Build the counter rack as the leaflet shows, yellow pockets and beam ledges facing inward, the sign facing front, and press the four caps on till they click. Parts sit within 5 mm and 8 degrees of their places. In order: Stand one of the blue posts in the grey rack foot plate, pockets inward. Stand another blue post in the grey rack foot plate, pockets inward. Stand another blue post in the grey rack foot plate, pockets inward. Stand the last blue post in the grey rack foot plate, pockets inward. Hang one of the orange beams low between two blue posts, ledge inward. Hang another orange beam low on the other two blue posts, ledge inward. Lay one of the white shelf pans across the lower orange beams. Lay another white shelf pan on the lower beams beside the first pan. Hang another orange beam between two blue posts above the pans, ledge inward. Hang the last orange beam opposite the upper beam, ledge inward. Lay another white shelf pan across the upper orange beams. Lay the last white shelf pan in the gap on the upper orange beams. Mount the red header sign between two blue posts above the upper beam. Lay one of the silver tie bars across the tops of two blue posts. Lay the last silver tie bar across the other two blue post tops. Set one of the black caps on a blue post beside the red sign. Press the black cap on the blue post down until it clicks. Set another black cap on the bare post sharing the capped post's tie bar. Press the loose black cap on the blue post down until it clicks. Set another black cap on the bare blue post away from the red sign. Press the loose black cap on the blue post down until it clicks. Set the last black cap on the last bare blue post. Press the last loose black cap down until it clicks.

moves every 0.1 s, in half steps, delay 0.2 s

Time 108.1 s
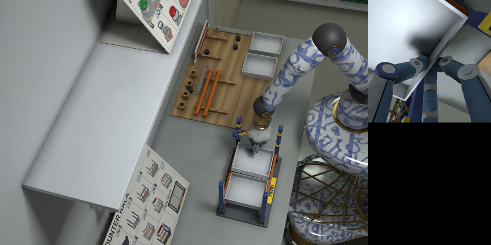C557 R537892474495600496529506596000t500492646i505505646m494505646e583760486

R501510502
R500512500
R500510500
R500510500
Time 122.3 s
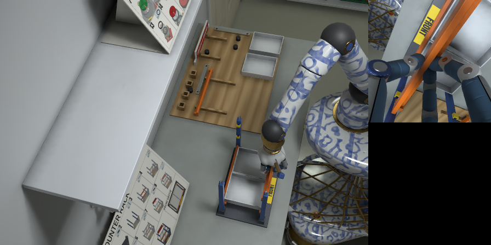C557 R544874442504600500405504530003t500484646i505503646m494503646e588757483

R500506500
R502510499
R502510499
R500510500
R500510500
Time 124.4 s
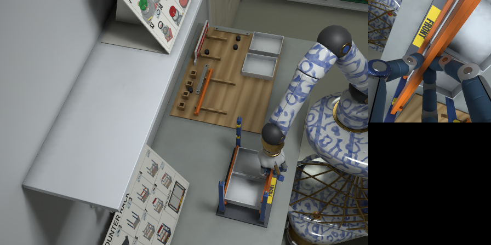C557 R544878442503600500405503530006t500482647i507504646m493504646e585759482

Rt500493499i509505500m491505500
Rt500493500i510506501m490506501
Rt500497500i511506501m489506501
Rt500501500i509505501m491505501
R500494500t500503500i507504501m493504501
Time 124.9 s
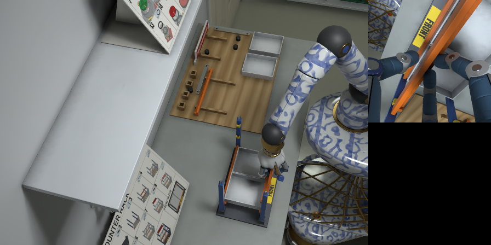C557 R544879442503600500405503530022t500476646i514508646m486508646e585759482

R500476500t500503500m495503501
R498454505i500500501m500500501
R493438515i498498500m502498500
R485432531i497498500m503498500
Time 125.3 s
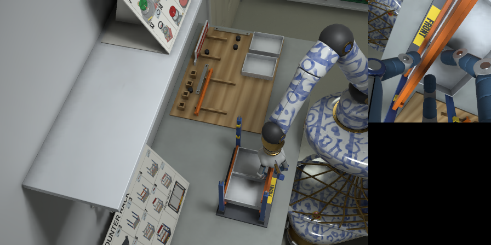C557 R544875442503600500405503530031t500479646i521513647m479513647e587758483

R473428556
R463430576
R456438587
R454446592503500501500
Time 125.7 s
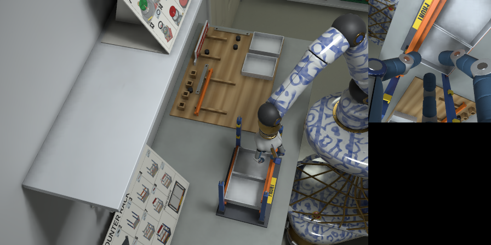C557 R541862449503600499405503530027t500479646i519511647m481511647e595754487

R451456597
R450464600
R448476601
R449488602
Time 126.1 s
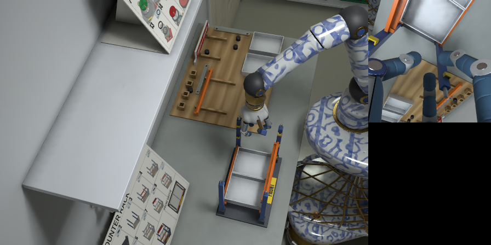C557 R530849472503600499405503530026t500479646i518511647m481511647e599752493

R449504602501500502500
R449520602
R451532602
R454540599
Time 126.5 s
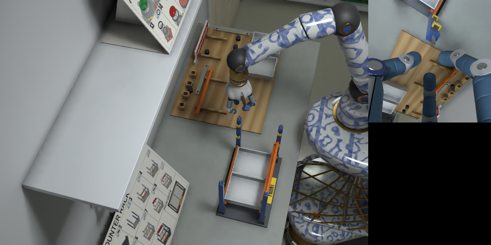C557 R518848494503600499405503530026t500479646i518511647m481511647e593754499

R457548595
R456554594
R456556592501498504500
R458560591
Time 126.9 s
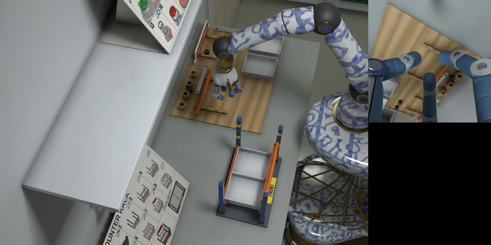C557 R508857515503600499405503530026t500479646i518511647m481511647e583761508

R459562590
R461566588
R462568585
R463570583
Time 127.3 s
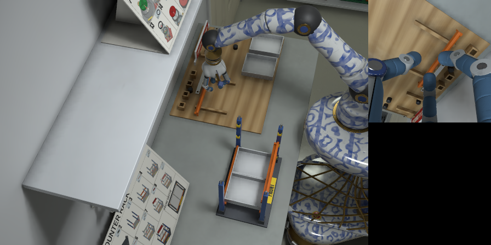C557 R499870535502600499404502529026t500479646i518511647m481511647e572772518

R464576578
R467582569
R475582551
R483576531
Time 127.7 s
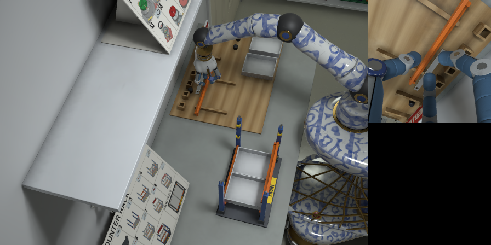C557 R493884551502600499404502529026t500479646i518511647m481511647e563790528

R492562513
R497546503
R497522499
R499506498
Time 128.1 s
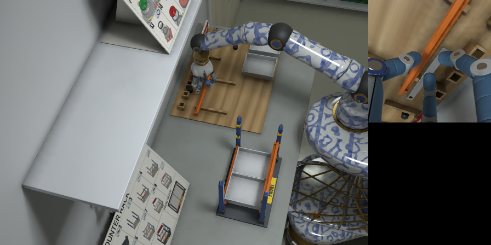C557 R489901559502600499404502529026t500479646i518511647m481511647e557805532

hold
hold
R500510500501500502500
R501522502
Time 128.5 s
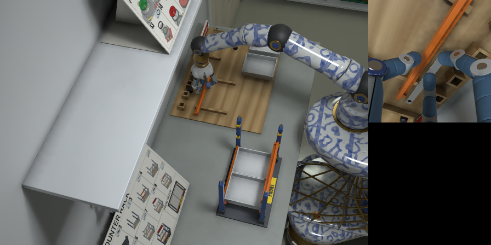C557 R489903559501600499404501529026t500479646i518511647m481511647e557806532

R501526502501500502500
R500524500
R502522499
R500520500t500502500i497498500m503498500
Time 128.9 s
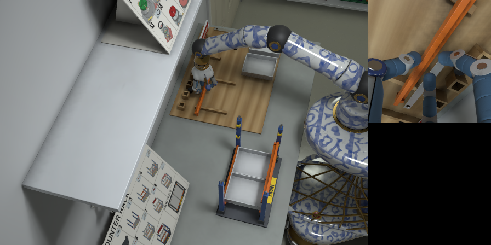C557 R489907559500600500404500529026t500479646i518511647m481511647e557808533

R498514501t500505500i495497500m505497500
R500506500m505497500
Rt500505500i495497500m505498500
Rt500505500i495497500m505497500
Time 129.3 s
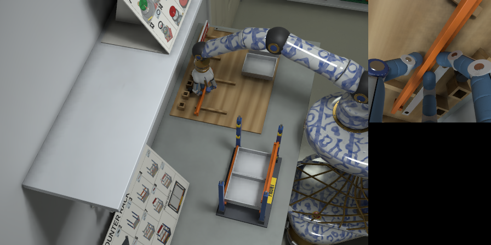C557 R489911559500600500404500529021t500481646i516509647m483509647e556810533

Rt500499500i495497500m505497500
Ri495497500m505497500
Ri495497499
Ri494497500m500500499
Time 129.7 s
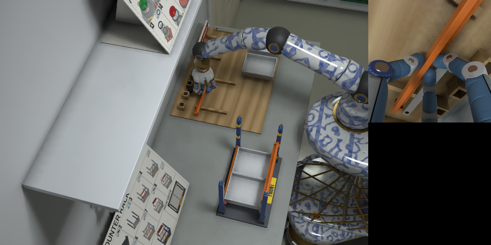C557 R489911559500600500404500529011t500484647i511506647m490506647e556810533

Rt500502499i498499499m502499499
Rt500508497i493496495m508496495
Rt500513494i487492490m515492491
Rt500515492i484490488m517490488
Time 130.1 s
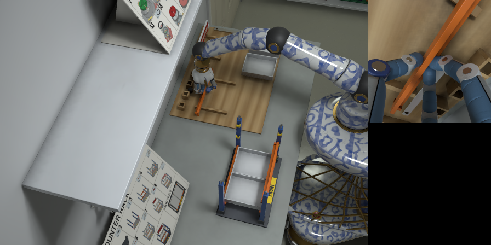C557 R489911559500600500404500529007t500482647i506504647m492505646e556810533

Rt500514493m516490489
R500500500
R500496500t500513494
R500480500
R499460498500498500500
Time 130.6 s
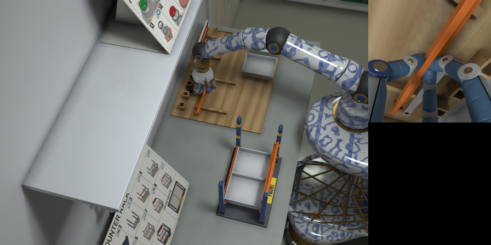C557 R489911559500600500404500529003t500485646i505504645m494504645e556810533

R499444492500484500500e515464501
R500436483500466500500
R500430468500448500500
R498428452501436497500
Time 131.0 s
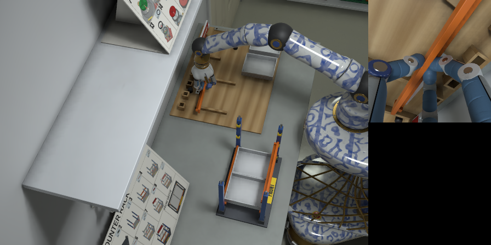C557 R489902558500600500402500521003t500485646i505503645m494504645e557805533

R496432440501430497500
R495438432499428498500
R497444425499428498500
R495448419499428498500
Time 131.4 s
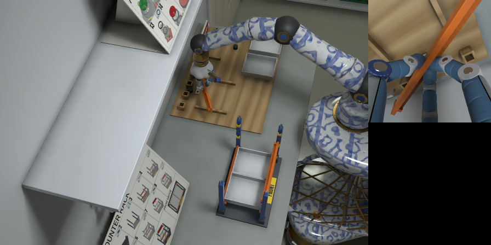C557 R488887547500600500404500473003t500485646i505503645m494504645e561794530

R496454415499428498500
R497460412499428498500
R497462412499428498500
R498466410499430498500
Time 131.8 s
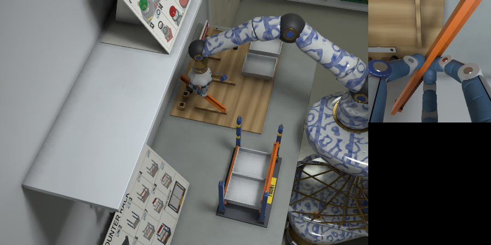C557 R487877529501600501432501427003t500485646i505503645m494504645e563786524

R498470410498430501500
R501472411497428499500
R503476410499428498500
R502480408499430498500e493500479
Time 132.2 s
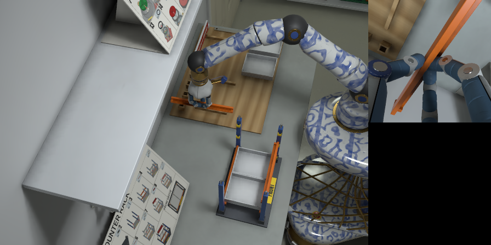C557 R487869510501600500480500402003t500485646i505503645m494504645e564782519

R506484407497430499500e491504480
R506488409497428499500e492504477
R510492408498428501500e491502475
R515498408498430501500
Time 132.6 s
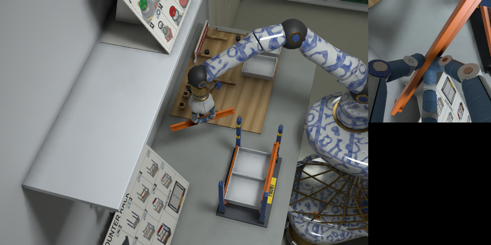C557 R488865490502600500533499406003t500485646i505503645m494504645e562782513

R522506410497430499500
R525512415499428498500
R533524423500430500500
R540534431498434501500
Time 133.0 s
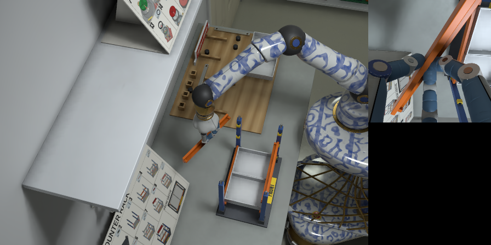C557 R491866470502600500577498437003t500485646i505503645m494504645e560783508

R537536453497448499500
R529532475497466499500
R518518490498484501500
hold
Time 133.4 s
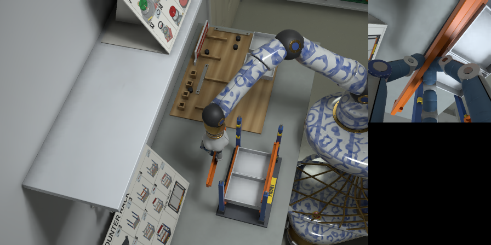C557 R499873457503600500597498476003t500485646i505503645m494504645e558784504

R500500500500500500500
hold
R503498501
R511498500501500504500
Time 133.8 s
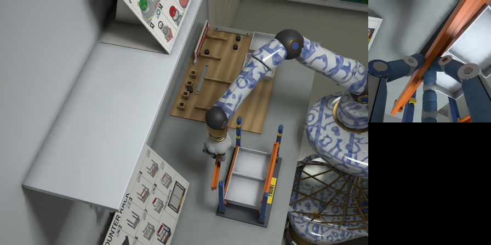C557 R500875456502600500598498480003t500485646i505503645m494504645e558784505

R520500497502500506500
R525502493501500504500
R525500493501500502500
R523500494
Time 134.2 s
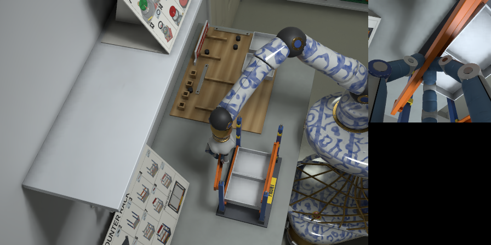C557 R503875456500600501598501480003t500485646i505503645m494504645e560782505

R519498493
R512498492
R509498490
R509498490500504500500
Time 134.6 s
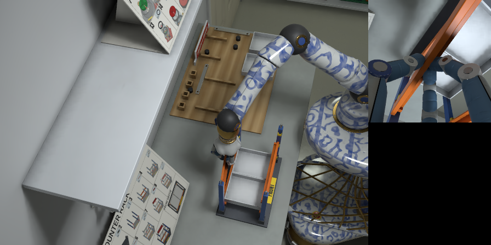C557 R508875455499600501598501480003t500485646i505503645m494504645e562779505

R511500494500510500500
R511498496500510500500
R512498498500510500500
R511498500500508500500
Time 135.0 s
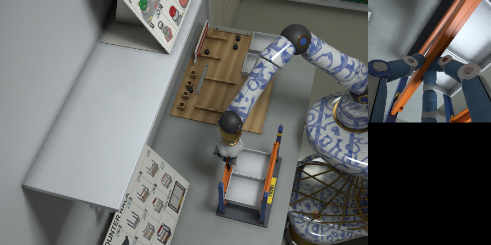C557 R510875453499600501597501476003t500485646i505503645m494504645e563778504

R508500504500506500500
R505500502
R503500501500502500500
hold
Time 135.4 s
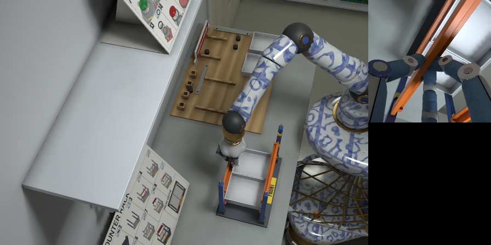C557 R512875453499600501596501471003t500485646i505503645m494504645e564776504

hold
hold
R500504500
R500508500
R500510500e494510506
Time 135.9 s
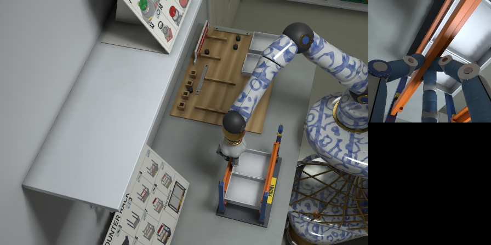C557 R512875453499600501595501470003t500485646i505503645m494504645e564776504

R500510500e494510506
R500510500e494506502
R500510500e496502499
R500510500
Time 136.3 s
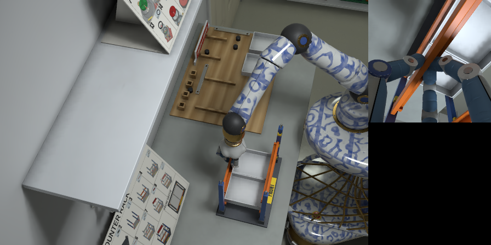C557 R512877453499600501595501470003t500485646i505503645m494504645e563778504

R500508500
R500504500
R500500500
hold
hold
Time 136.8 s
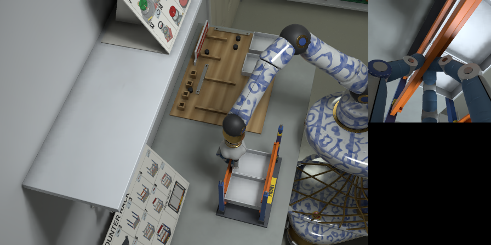C557 R512879453499600501595501470003t500485646i505503645m494503645e562778504

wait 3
Rt500508497i491495495m509495495
Rt500501500i499499500m501499500
Rt500499500i501500500m499500500
Rt500499500i501501500m499501500
Rt500498499i502501499m498501499
Ri502501500m498501500
Rt500493499i510505500m491505500
Rt500495500i511506501m490505501
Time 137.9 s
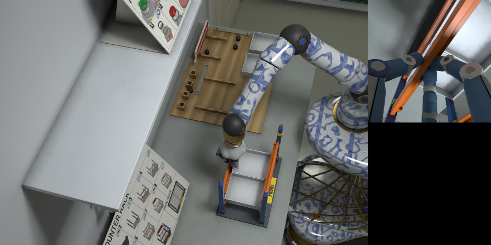C557 R512879453499600501595501470008t500482646i507505645m492505645e562778504

Rt500498500i512506501m489506501
Rt500502501i509505502m492504502
R501490502i507504502m493504502
R501470502
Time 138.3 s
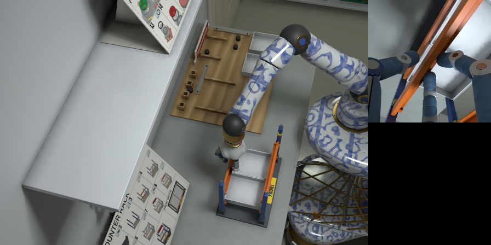C557 R512879453499600501595501470026t500477646i517510645m483510645e562778504

R502450506500504500500i500500501m500500501
R505434513500512500500i497498500m503498500
R506422530498522501500
R508412554499532498500i497498499
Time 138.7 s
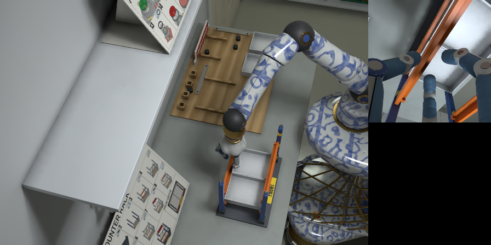C557 R512871454499600501595502468031t500479647i522513647m479512647e565775505

R513414574499538498500
R516428588499540498500
R518446600500538500500
R521464609499536498500
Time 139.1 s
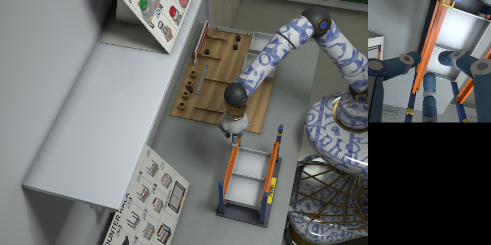C557 R514853467499600501584501446027t500479647i519511647m482511647e577765509

R525480614499536498500
R529498615499534498500
R533514613502532499500
R534528611502532499500
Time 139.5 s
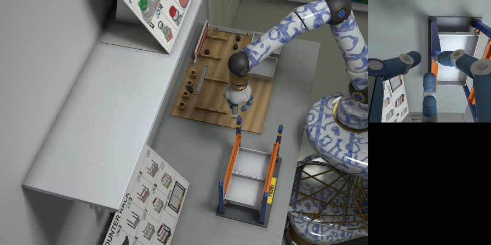C557 R519846490499600500566501425026t500479647i518511647m482511647e591758514

R537538606501532497500
R537544601499532498500
R539548601500532500500e519504531
R540552598502530499500
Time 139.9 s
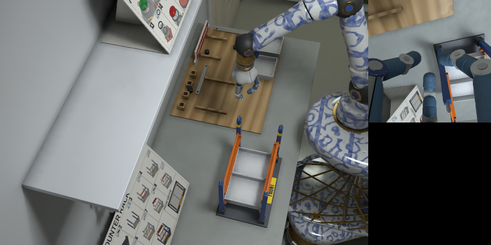C557 R527853514500600500546500411026t500479647i518511647m482511647e600755518

R540554598502530499500
R540554596502530499500
R542552598502530499500
R542554598500530500500
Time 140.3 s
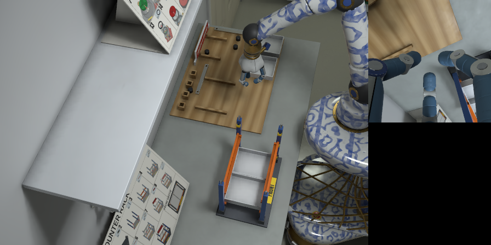C557 R535863533500600500527500404026t500479647i518511647m482510647e603757526

R540556596500532500500
R539558594502532499500
R535564589502532499500
R534572586502534499500
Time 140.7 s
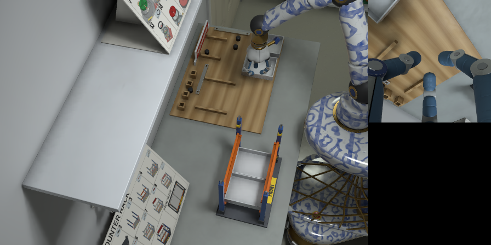C557 R543875554500600499504499400026t500479647i518511647m482510647e604762535

R527578573502532499500
R518580553503526501500
R511574530503518501500
R505560513
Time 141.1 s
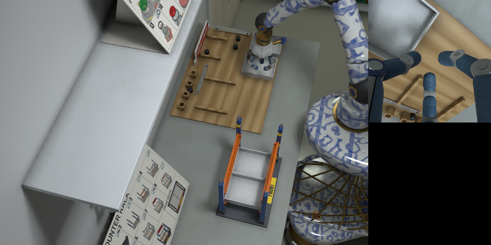C557 R551893573501600499477499403026t500479647i518511647m482510647e602771547

R499540504502502499500
R500518500
R499504498
hold
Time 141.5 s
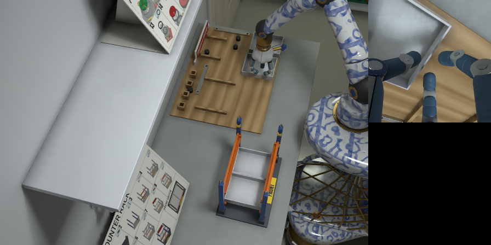C557 R552905576501600499471500404026t500479647i518511647m482510647e598779552

hold
hold
R490508501
R480518503
R478524503
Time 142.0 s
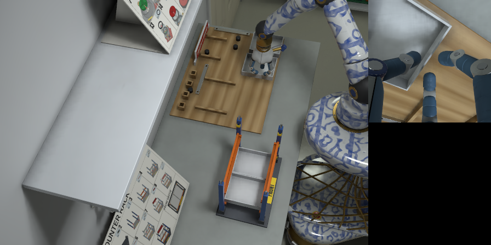C557 R552905576501600500471500404026t500479647i518511647m482510647e597779552

R484526501
R492524501
R497524499t500503500i498499500m503498500
R500516500t500506500i496498500m505497500
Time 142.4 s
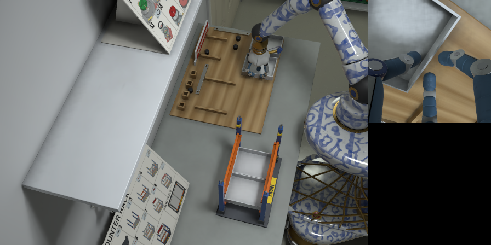C557 R548909577501600500471500404026t500479647i518511647m482510647e593783554

Ri496498500m505497500
R500502500t500506500i496497500m505497500
Rt500506500i496497500m505497500
Rt500506500i496497500m505497500
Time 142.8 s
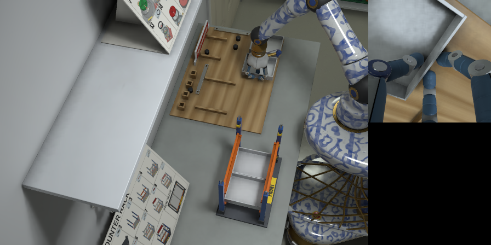C557 R548913577501600500471500404018t500484647i515509647m485508647e592786555

Rt500506500i495498500m506497500
Rt500501499i495498500m501499499
Rt500500499i495497500
Ri495496499
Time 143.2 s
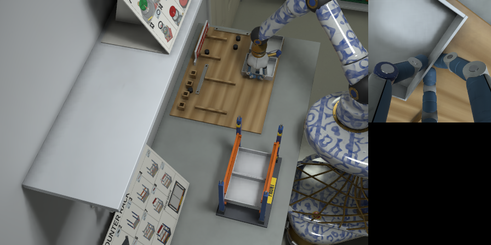C557 R548913577501600500471500404007t500490648i511506647m490506648e592786555

Rt500502499i498498499m502499499
Rt500510495i489493493m512493494
Rt500518490i481488485m521488486
Rt500522486i475485479m524485481
